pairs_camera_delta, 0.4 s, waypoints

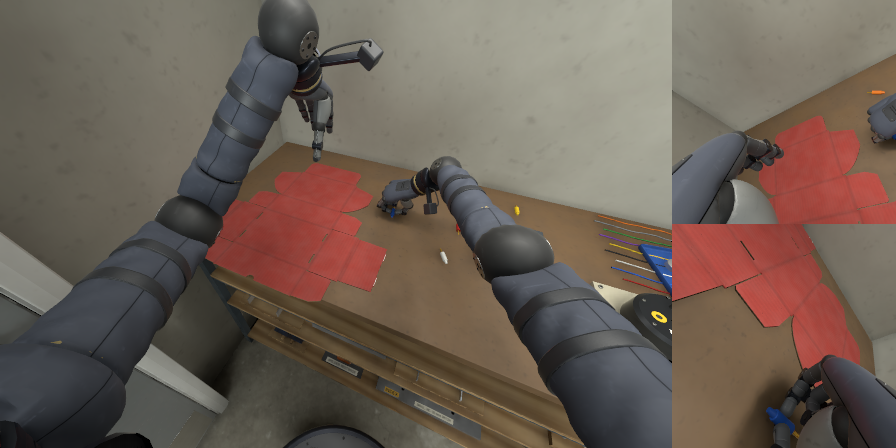R 176 -36 804, 7 52 85, -95 -21 21, 1, tips 18 34 107, 19 56 109, 6 44 64, -10 42 58, -22 41 52. L -28 -170 522, 0 71 71, -14 70 -70, 96, tips 15 12 123, 21 -106 124, 4 -106 125, -13 -107 122, -28 -104 102. Base. Head 8 45. Camera 1365, 0 -71 -71

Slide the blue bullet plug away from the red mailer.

R: position x=+0 y=+1 z=+1 rotation rx=+0.0 ry=-0.1 rz=+0.0 grip=+5 thumb thumb_x=+0 thumb_y=-4 thumb_z=+1 index index_x=+0 index_y=+4 index_z=+0 middle middle_x=+0 middle_y=+0 middle_z=+0 ring ring_x=+0 ring_y=-1 ring_z=+0 little little_x=+1 little_y=-1 little_z=+1 | L: position x=+0 y=+0 z=+0 | base forward=+0 left=+0 turn_left=+0.0
